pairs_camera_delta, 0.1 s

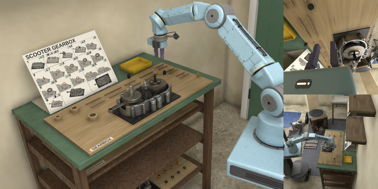R 98 -191 1699, 7 86 50, 68 33 -66, 29. Camera 847, -8 -86 -50

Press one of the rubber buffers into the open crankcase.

position x=+16 y=+11 z=+48 rotation rx=+0.1 ry=-0.1 rz=+0.2
